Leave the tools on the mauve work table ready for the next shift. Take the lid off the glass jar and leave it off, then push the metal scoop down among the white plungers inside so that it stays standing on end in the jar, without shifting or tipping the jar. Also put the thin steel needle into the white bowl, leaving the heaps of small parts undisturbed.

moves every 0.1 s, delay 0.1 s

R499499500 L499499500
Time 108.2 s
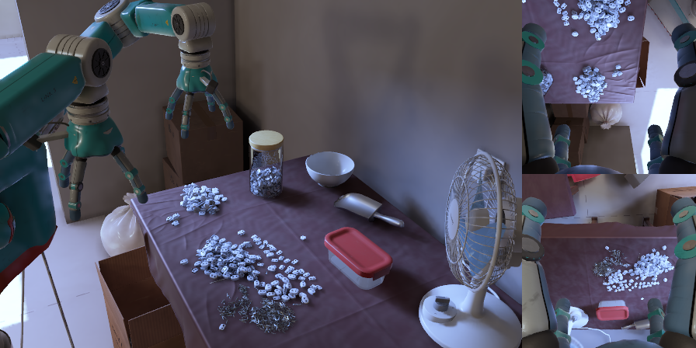C531 R434612424500600499530500595126t500427623i572500623m500572623r428500623e405571359 L463619509499600500469500405126t500573623i573500623m500427623r427500623e413579559

R499500500 L499500500
R500504500e505513499 L499504500e503509501
R500509500e509523499 L500509500e504518501
R500515500e509528500 L500515500e505524501
R500518500e509530500 L500518500e505526501
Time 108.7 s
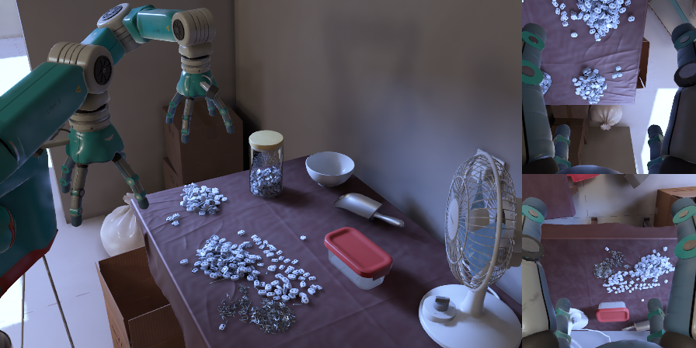C531 R434616424500600500530500595126t500427623i572500623m500572623r428500623e407576359 L463623509499600500469500405126t500573623i573500623m500427623r427500623e414583560

R500522500e509532499 L499521500e504527502
R500524500e509532499 L500524500e503526502
R499522500500500501500e508530499 L500522501500500501500e503525501
R499518500e506527500 L499519500e503524500
R499519500e506527500 L499519500e503525501
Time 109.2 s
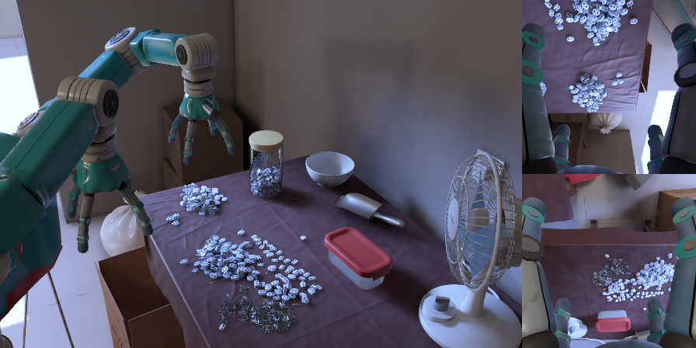C531 R435628424499600500530500595126t500427623i572500623m500572623r428500623e412593359 L463635509498600500469500405126t500573623i573500623m500427623r427500623e416597561

R499519500e506526500 L499518500e503525501
R500519500e506526499 L500519500e502524501
R500520500e507527500 L500520500e502524501
R499519500e506525500 L499519500e502524501
R499519500e506526500 L499520500e502524501
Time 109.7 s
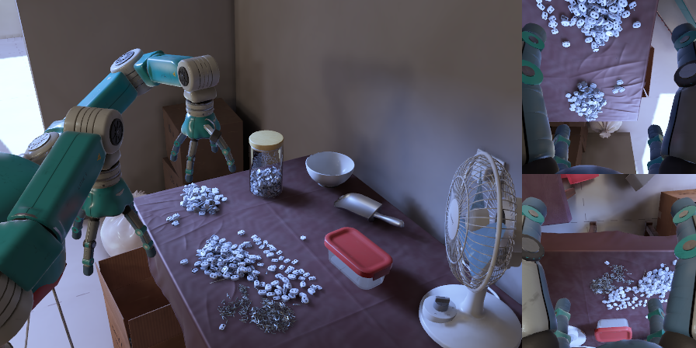C531 R435640424499600500530500595126t500427623i572500623m500572623r428500623e415608358 L463647509499600500469500405126t500573623i573500623m500427623r427500623e418611561

R499520500e507527500 L499520500e502524501
R500519500e507525500 L499519500e502524501
R499519500e506525500 L499519500e502523500
R499519500e507526500 L499519500e502523500
R499519500e507526501 L500519501e502523500
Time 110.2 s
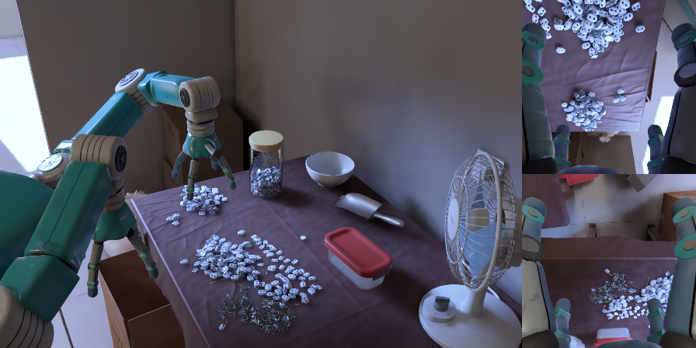C531 R435652424500600500530500595126t500427623i572500623m500572623r428500623e419622358 L463659508499600500469500405126t500573623i573500623m500427623r427500623e419624561

R499520501e507526501 L500520501e501523501
R499519501e507525501 L499519500e501522500
R499518500e507525501 L499518500e501521500
R499518500e507524501 L499517501e500520500
R499516500e506523501 L499516500e500519500
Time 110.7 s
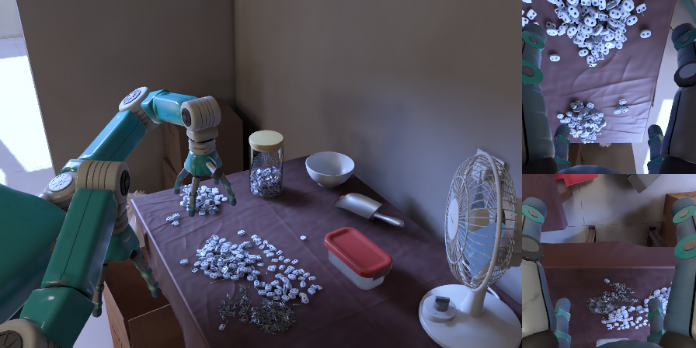C531 R435663424499600500530500595126t500427623i572500623m500572623r428500623e423636359 L463670509499600501469500405126t500573623i573500623m500427623r427500623e420636561

R499516500e507522501 L498516500e499518500
R499516500e507522502 L498515500e498518500
R498512501e506521503 L499512500e499519499
R498507501500500499500e505515503 L499508501e499514499
R498502500 L499502501499500499500e497506500
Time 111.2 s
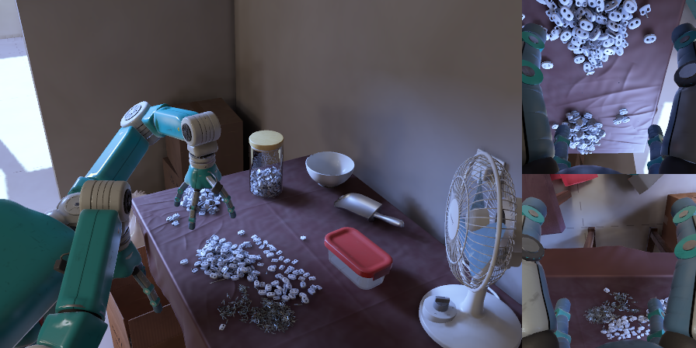C531 R434671424500600500530500595126t500427623i572500623m500572623r428500623e426648360 L463678509499600501469500405126t500573623i573500623m500427623r427500623e419646561

Le497500501
hold
hold
hold
hold
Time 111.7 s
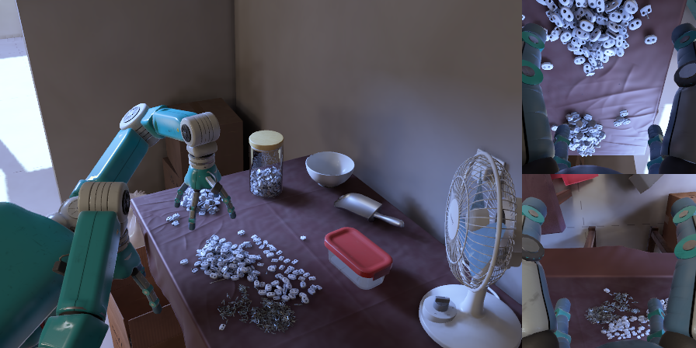C531 R434671424500600500531500595126t500427623i572500623m500572623r428500623e427650360 L463679509499600500469500405126t500573623i573500623m500427623r427500623e419648561

hold
hold
L499499500
hold
hold
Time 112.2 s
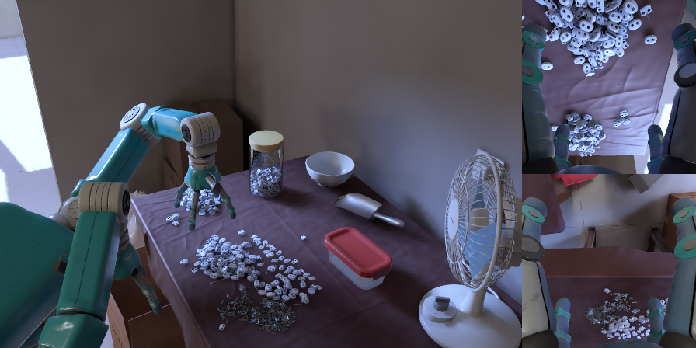C531 R434672424500600500531500595126t500427623i572500623m500572623r428500623e427650360 L463679509499600500469500405126t500573623i573500623m500427623r427500623e419648561

hold
L500499501
L504497502500500499500
L511493505499500497500
L519489509498500495500
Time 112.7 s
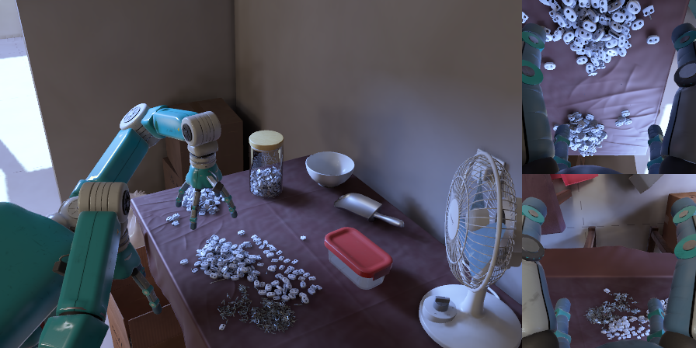C531 R434672424500600500531500595126t500427623i572500623m500572623r428500623e427650360 L465678509501600500469500405126t500573623i573500623m500427623r427500623e419648561

L526486514498499494500
L531484519498499493500
L535482524498499492500
L537479530499498491500
L537479536501497491500
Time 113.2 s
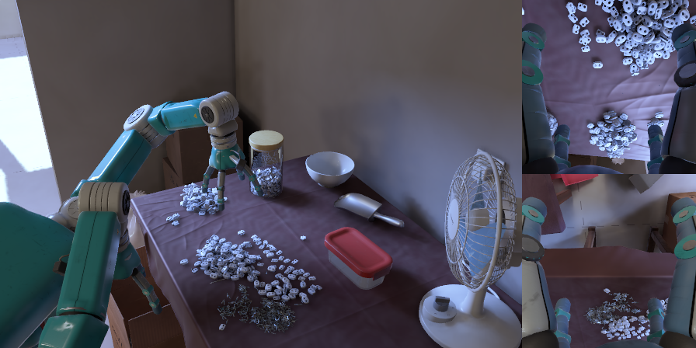C531 R434672424500600500531500595126t500427623i572500623m500572623r428500623e427650360 L481670519513599495470500404126t500573623i573500623m500427623r427500623e421648560

L535479541502496492500
L532480545503495493500
L527481549504495494500e511500495
L522482551505495495500e509498494
L515483551506494497500e504491493
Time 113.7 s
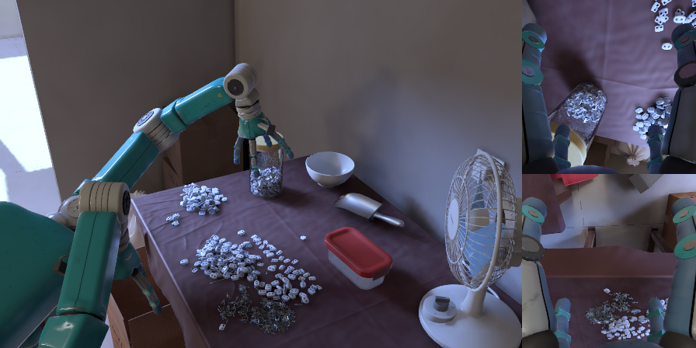C531 R434672424500600500531500595126t500427623i572500623m500572623r428500623e427650360 L500659544526597501479507403126t500573623i573500623m500427623r427500623e428649558

L508485550506494498500e502488494
L503485555507493499500e502488494
L498484559507493500500e503488494
L493486551506493501500e502489495
L490491536504495502500e501493496
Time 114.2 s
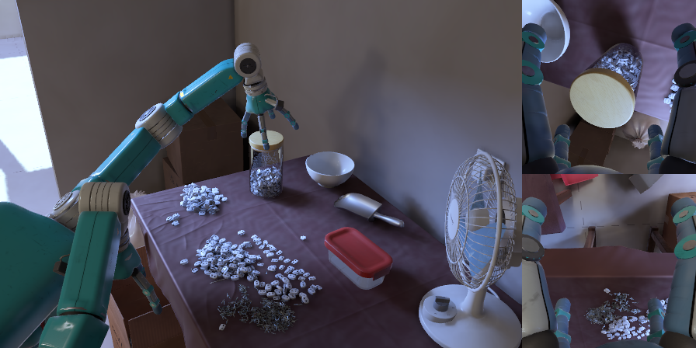C531 R434672424500600500531500595126t500427623i572500623m500572623r428500623e427650360 L503653567527596512488516402126t500573623i573500623m500427623r427500623e430645555

L491493526503496502500e501495496
L492494519503497502500
L494496512502498501500
L497498505
hold
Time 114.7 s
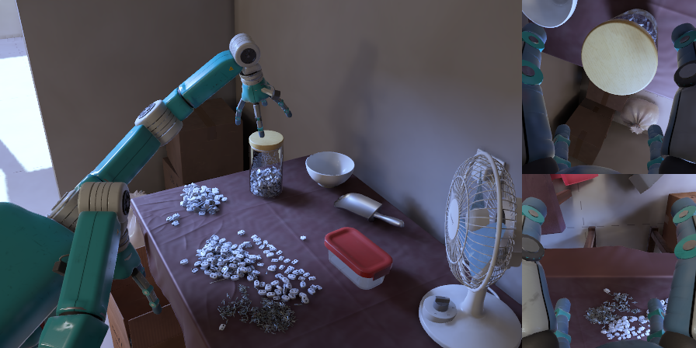C531 R434672424500600500531500595126t500427623i572500623m500572623r428500623e427650360 L499650581522596519494520402126t500573623i573500623m500427623r427500623e431642553

hold
hold
hold
L499498500
hold
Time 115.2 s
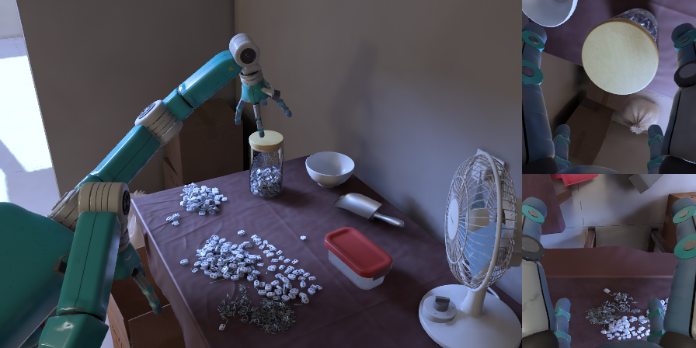C531 R434672424500600500531500595126t500427623i572500623m500572623r428500623e427650360 L498650581522596519494521402126t500573623i573500623m500427623r427500623e431642553

L499497500
hold
hold
L499501501500500501500
L501510501497500503500
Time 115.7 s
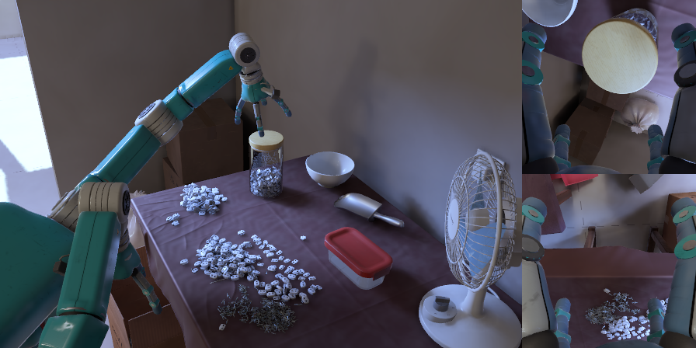C531 R434672424500600500531500595126t500427623i572500623m500572623r428500623e427650360 L498650581522596519494521402126t500573623i573500623m500427623r427500623e431642553

L504520502494500506500
L506527502493500509500
L506529502493501509500t500496500i496500500m500504500r504500500
L503525502494501506500t500496501i494500502m500506502r506500502
L500519501496500504500t500489503i483500504m500517504r517500504
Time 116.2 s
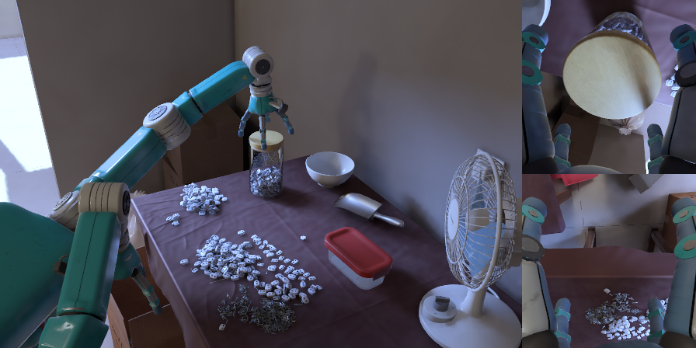C531 R434672424500600500531500595126t500427623i572500623m500572623r428500623e427650360 L501663582509599508492509401126t500570623i570500623m500430623r430500623e437642549

L499509500t500498501i497500501m500503501r503500501
Lt500492501i487500502m500513502r513500502
Lt500503498i506500497m500494497r494500497
Lt500499500i498500500m500502500r502500500
Lt500501498i506500497m500494497r494500497
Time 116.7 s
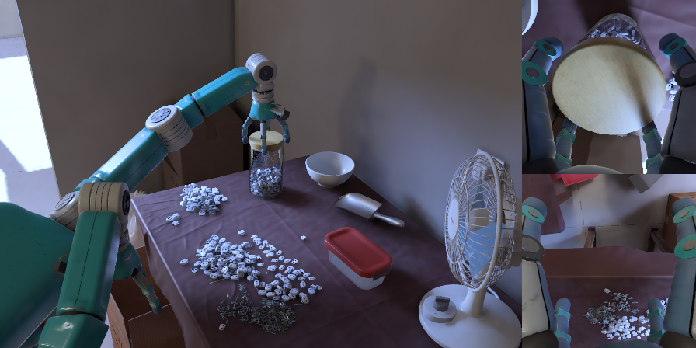C531 R434672424500600500531500595126t500427623i572500623m500572623r428500623e427650360 L501667582507600506492506401109t500563625i559500626m500441626r441500626e438643549

Lt500491499i494500498m500506498r506500498
Lt500488499i493500498m500507498r507500498
Lt500489499i491500499m500509499r509500499
Lt500493500i489500500m500511500r511500500
Lt500507500i501500500m500499500r512500500
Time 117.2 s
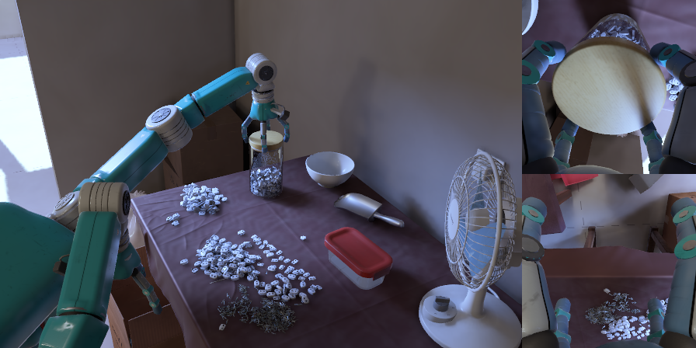C531 R434672424500600500531500595126t500427623i572500623m500572623r428500623e427650360 L501667582507600506492506401096t500554623i555500623m500445623r446500623e438643549

Lt500498500i488500500m500512500
L499499500t500488500i475500498m500525498r523500498
Lt500478499i464500495m500535495r533500495
Lr534500494
Li465500495m500534495
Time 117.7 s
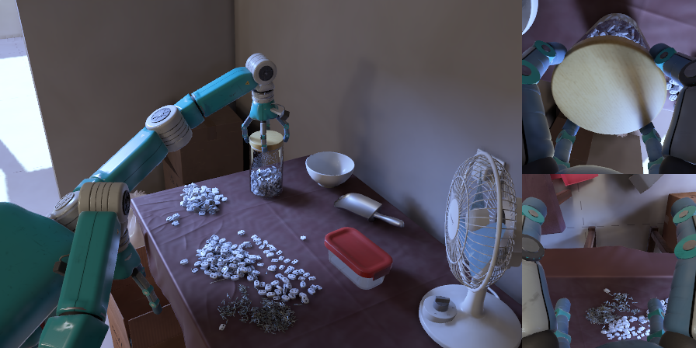C531 R434672424500600500531500595126t500427623i572500623m500572623r428500623e427650360 L501667582507600506492506401093t500553624i554500623m500447623r448500623e438643549

hold
L499497500
L499495500
L499491500
L499487500
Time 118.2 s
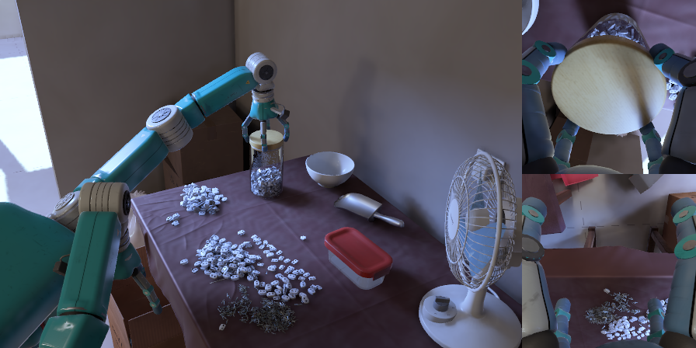C531 R434672424500600500531500595126t500427623i572500623m500572623r428500623e427650360 L501666582507600506492506401093t500553624i554500623m500447623r448500623e439643549

L499484499501500499500
L497482498
L497487499501500499500
hold
hold
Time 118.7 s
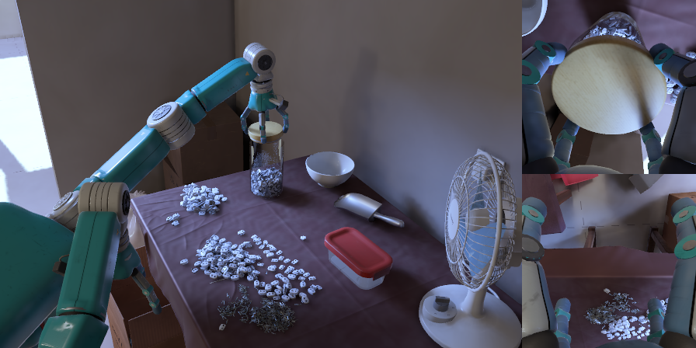C531 R434672424500600500531500595126t500427623i572500623m500572623r428500623e427650360 L500660581508599507492508401093t500553624i554500623m500447623r448500623e441639545

hold
hold
hold
hold
hold
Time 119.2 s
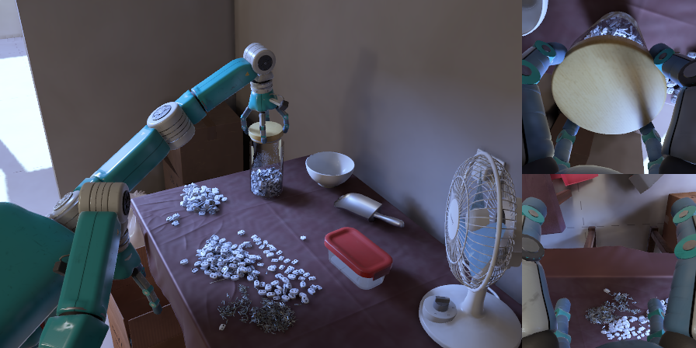C531 R434672424500600500531500595126t500427623i572500623m500572623r428500623e427650360 L500660581508599507492508401093t500553624i554500623m500447623r448500623e440640545

hold
hold
hold
hold
hold
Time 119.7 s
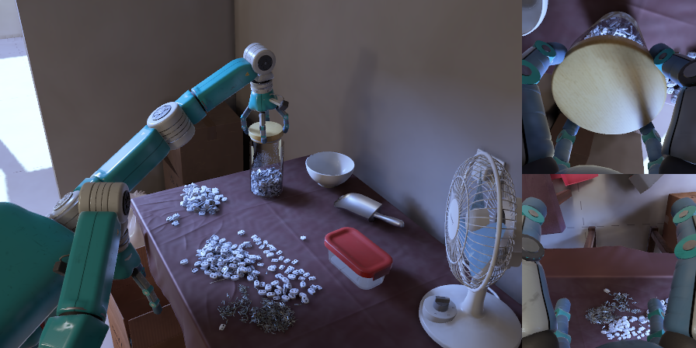C531 R434672424500600500531500595126t500427623i572500623m500572623r428500623e427650360 L500660581508599507492508401093t500553624i554500623m500447623r448500623e440640545

hold
hold
hold
hold
hold
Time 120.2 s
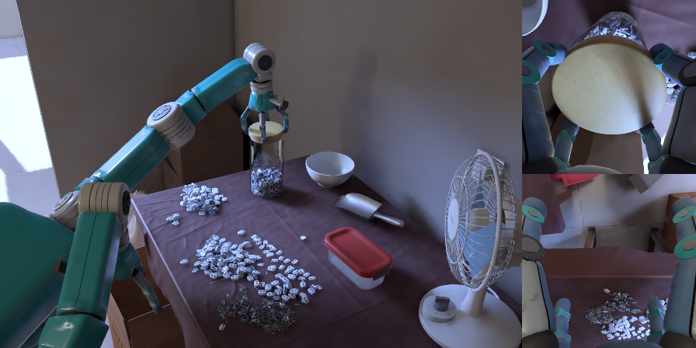C531 R434672424500600500531500595126t500427623i572500623m500572623r428500623e427650360 L500660581508599507492508401093t500553624i554500623m500447623r448500623e440640545

hold
Li465499495r533499495
Li465499495r533499495
Li465499495r533499494
Li465499495r533499494
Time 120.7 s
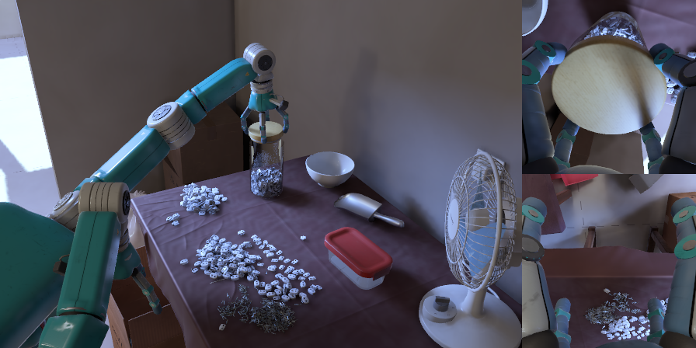C531 R434672424500600500531500595126t500427623i572500623m500572623r428500623e427650360 L500660581508599507492508401093t500553624i554500623m500447623r448500623e440640545

Li465499495r533499494
Li465499495r533499495
Li465499495m499534495r533499495
Li465499495m499534495r533499494
Li465498495m499534495r533498494
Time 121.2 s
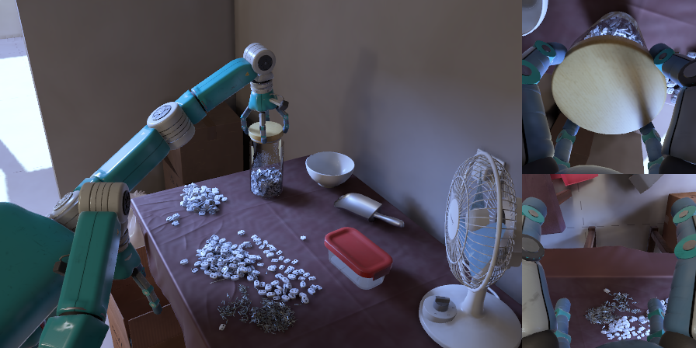C531 R434672424500600500531500595126t500427623i572500623m500572623r428500623e427650360 L500660581508599507492508401093t500553624i554500623m500447623r448500623e440640545

Li465498495m499534495r533498494
Li465498495m499534495r533498494
Li465498495m499534495r533498494
Li465498495m499534495r533498494
Li465498495m499534495r533498494
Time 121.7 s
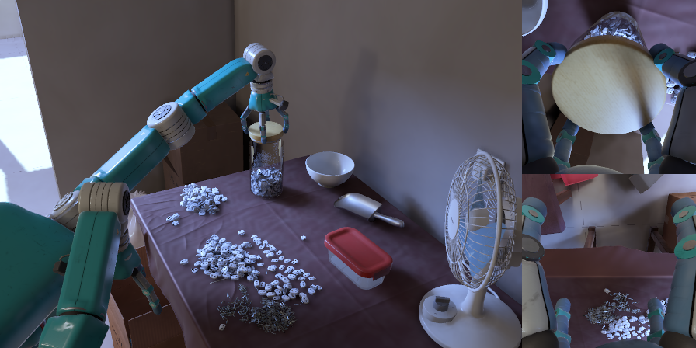C531 R434672424500600500531500595126t500427623i572500623m500572623r428500623e427650360 L500660581508599507492508401093t500553624i554500623m500447623r448500623e440640545

Li465498495m499534495r533498494
Li465498495m499534495r533498494
Li465498495m499534495r533498494
Li465498495m499534495r533498494
Li465498495m499534495r533498494
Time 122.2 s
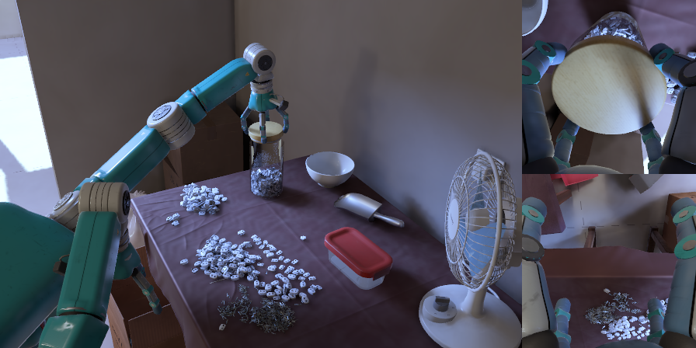C531 R434672424500600500531500595126t500427623i572500623m500572623r428500623e427650360 L500660581508599507492508401093t500553624i554500623m500447623r448500623e440640545

Li465498495m499534495r533498494
Li465498495m499534495r533498494
Li465498495m499534495r533498494
Li465498495m499534495r533498494
Li465498495m499534495r533498494
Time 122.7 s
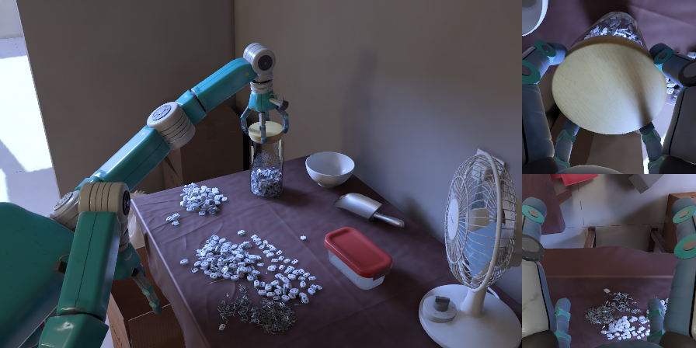C531 R434672424500600500531500595126t500427623i572500623m500572623r428500623e427650360 L500660581508599507492508401093t500553624i554500623m500447623r448500623e440640545

Lt500482499i465498495m499534495r533498494
Li465498495m499534495r533498494
Li465498495m499534495r533498494
Li465498495m499534495r533498495
Li465498495m499534495r533498495
